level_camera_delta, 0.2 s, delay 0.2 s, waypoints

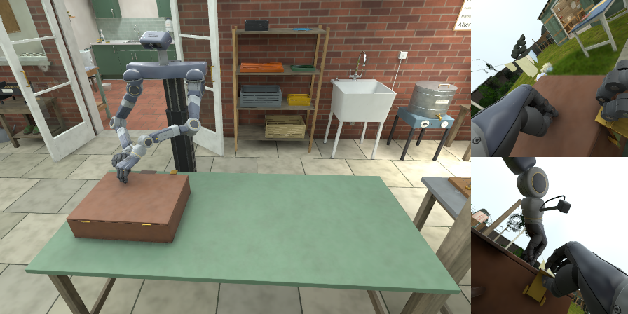R -660 810 1218, 13 41 -90, 6 -91 -40, 14, tips 16 34 122, 20 61 123, 4 66 124, -13 67 122, -28 69 109. L -616 806 1107, -19 95 -26, 56 32 76, 0, tips 14 -50 116, 25 -47 125, 4 -48 124, -12 -51 122, -27 -53 109. Base. Camera 1744, -1 52 85, 100 2 0

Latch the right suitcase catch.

R500499501500500500486t502515494i500498499m500499500r500500500l500500500 L501510502501500499501t496507502i501496501m500498502r500500500l499500500 B500500500
